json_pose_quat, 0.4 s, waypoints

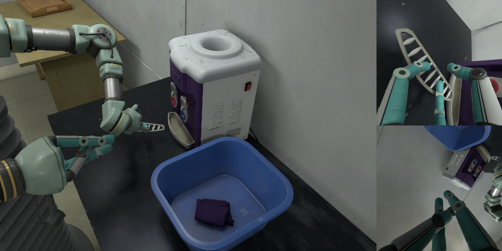R 544 -17 442, 54 80 -25, -83 56 0, 26, tips 0 34 130, 13 12 155, -10 5 154. L 391 460 86, -3 77 -63, -3 63 77, 41, tips 0 27 147, 26 -14 147, -26 -14 147. Camera 783 -359 833, -17 74 -66, 97 23 0
{"right": {"position": [0.544, -0.017, 0.442], "rotation": [0.539, -0.372, 0.698, 0.289], "gripper": 0.026, "thumb": [0.000, 0.034, 0.130], "index": [0.013, 0.012, 0.155], "middle": [-0.010, 0.005, 0.154]}, "left": {"position": [0.391, 0.460, 0.086], "rotation": [0.008, 0.018, -0.903, -0.429], "gripper": 0.041, "thumb": [0.000, 0.027, 0.147], "index": [0.026, -0.014, 0.147], "middle": [-0.026, -0.014, 0.147]}}

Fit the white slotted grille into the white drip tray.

{"right": {"position": [0.545, -0.017, 0.442], "middle": [-0.015, 0.008, 0.155]}, "left": {"position": [0.413, 0.475, 0.084], "rotation": [-0.063, -0.136, -0.893, -0.424], "gripper": 0.027, "index": [-0.003, -0.010, 0.134], "middle": [0.003, -0.010, 0.135]}}
